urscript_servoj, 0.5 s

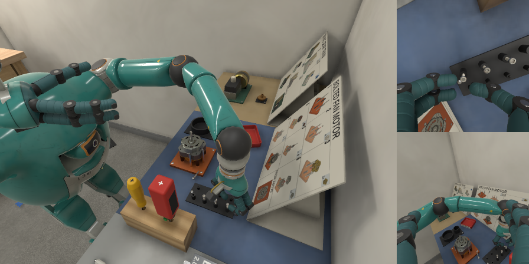R joints 91 77 -1 142 83 -55 144, 386 -55 1213, 53 84 -9, 83 -54 -16, 126, tips 0 -75 146, 12 74 147, -12 74 147. L joints 129 34 -96 59 -70 81 -156, 622 27 840, 0 0 -100, -90 45 0, 16, tips 0 17 129, 12 -16 130, -12 -16 130. Torso joints 349. Base. Camera 697 -286 1387, -33 68 -66, 92 39 -6
servoj([1.5840, 1.3505, -0.0167, 2.4828, 1.4563, -0.9532, 2.5183]) # right
rq_move(0) # right
set_thumb([0.000, -0.075, 0.146]) # right
set_index([0.012, 0.074, 0.147]) # right
set_middle([-0.012, 0.074, 0.147]) # right
servoj([2.2497, 0.5893, -1.6746, 1.0355, -1.2246, 1.4174, -2.7263]) # left
rq_move(222) # left
set_thumb([0.000, 0.017, 0.129]) # left
set_index([0.012, -0.016, 0.130]) # left
set_middle([-0.012, -0.016, 0.130]) # left
set_torso([0.349])
set_base([0.000, 0.000, 0.0000])

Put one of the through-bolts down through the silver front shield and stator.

servoj([2.2392, 0.5876, -1.6769, 1.0383, -1.2307, 1.4060, -2.7245]) # left
rq_move(234) # left
set_thumb([0.000, 0.012, 0.129]) # left
set_index([0.012, -0.011, 0.130]) # left
set_middle([-0.012, -0.011, 0.130]) # left
set_base([0.000, 0.000, -0.0001])
